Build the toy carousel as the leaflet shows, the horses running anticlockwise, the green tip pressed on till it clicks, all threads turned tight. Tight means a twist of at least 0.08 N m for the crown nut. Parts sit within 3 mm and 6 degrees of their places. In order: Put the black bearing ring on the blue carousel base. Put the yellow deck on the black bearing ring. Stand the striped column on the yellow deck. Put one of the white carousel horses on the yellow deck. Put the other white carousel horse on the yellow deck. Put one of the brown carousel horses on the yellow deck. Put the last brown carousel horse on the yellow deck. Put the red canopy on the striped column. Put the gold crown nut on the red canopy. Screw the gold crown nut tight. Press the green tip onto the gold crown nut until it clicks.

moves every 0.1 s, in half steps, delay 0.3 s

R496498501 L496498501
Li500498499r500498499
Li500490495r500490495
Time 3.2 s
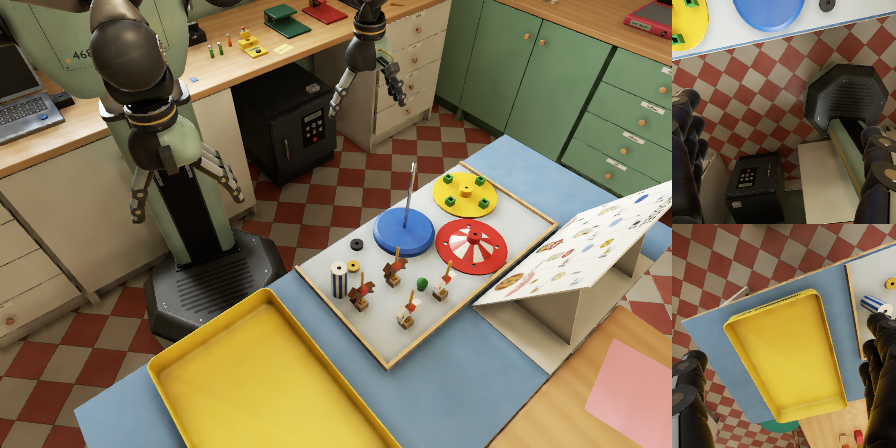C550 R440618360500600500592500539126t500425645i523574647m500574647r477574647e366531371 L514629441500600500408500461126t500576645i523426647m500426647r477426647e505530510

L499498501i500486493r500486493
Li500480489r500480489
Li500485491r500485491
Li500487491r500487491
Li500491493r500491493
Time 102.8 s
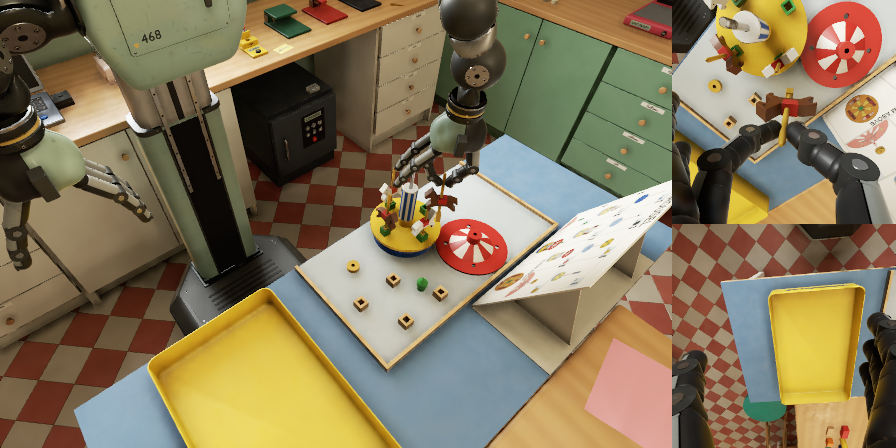C550 R414606335500600500579500562126t500425645i523574647m500574647r477574647e342524345 L551637395498600503596503472001t500510645i523414641m500491647r477414641e543538462

L497558576501560504500e521538552
L492568558500548503500e518546536
L491568540500538503500e515548521
L491554523501526501500e511544506
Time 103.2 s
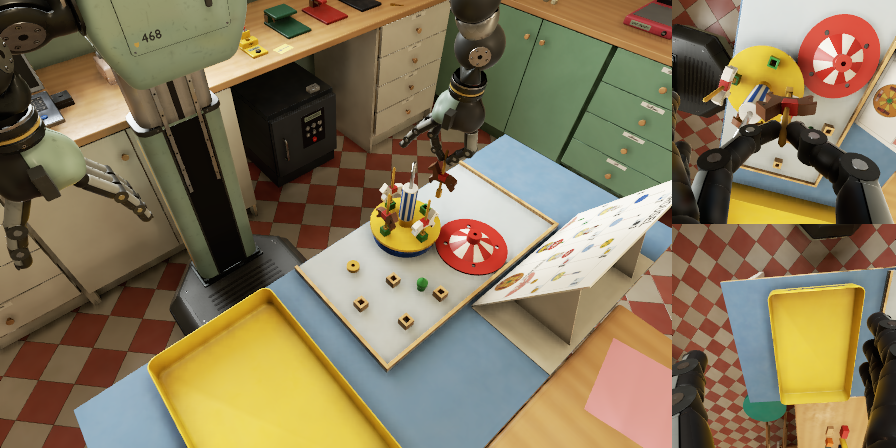C550 R414606336500600500579500562126t500425645i523574647m500574647r477574647e342524345 L553644413497600505570506428001t500510645i523414641m500491647r477414641e547542477

L496536510500514500500e507530501
L499518504500506500500
hold
hold
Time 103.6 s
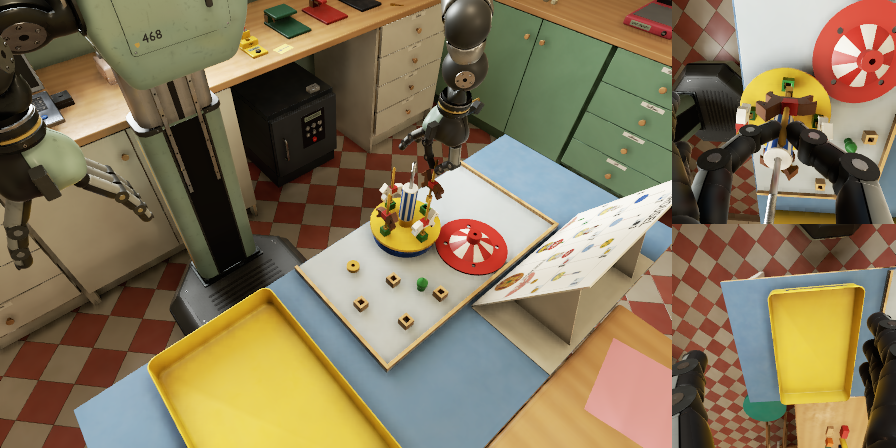C550 R415606335500600500579500562126t500425645i523574647m500574647r477574647e342524345 L552656419497600506553507416001t500510645i523414641m500491647r477414641e550551480

hold
hold
L496504501
L494508503501500501500
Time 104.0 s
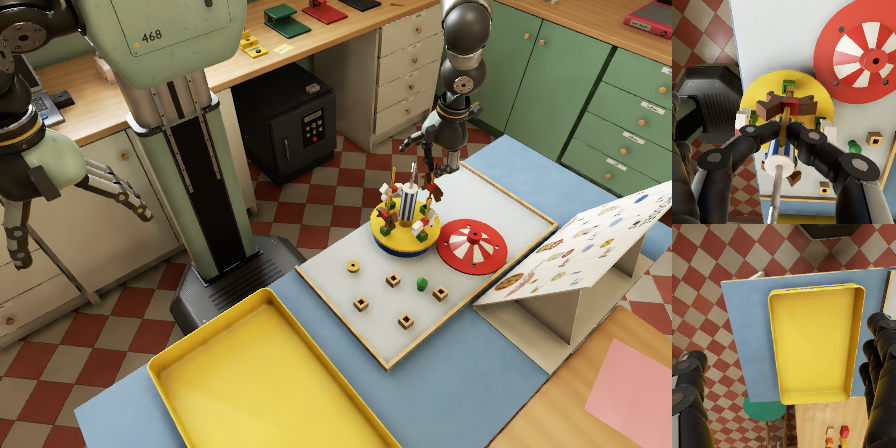C550 R414606335500600500579500562126t500425645i523574647m500574647r477574647e342524345 L552657419497600506552507415001t500510645i523414641m500491647r477414641e550551480

L494508503
L496506501
L497506500
L499506501
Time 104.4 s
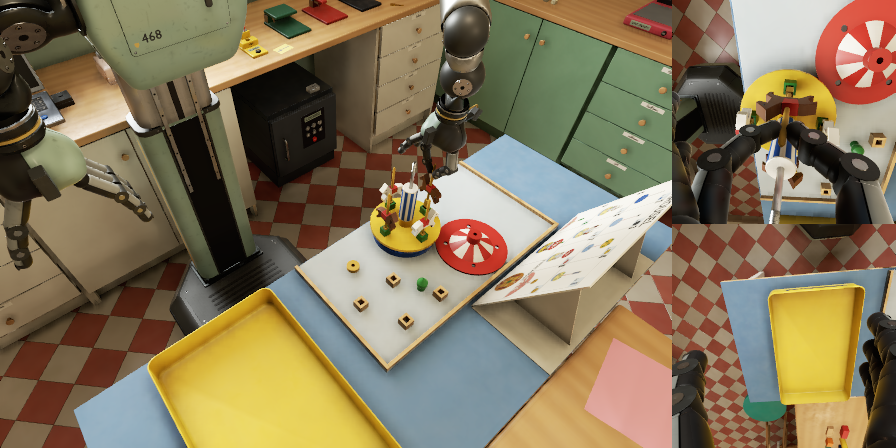C550 R414606335500600500579500562126t500425645i523574647m500574647r477574647e342524345 L551659419496600507552508415001t500510645i523414641m500491647r477414641e550552479

L500504503
hold
hold
hold
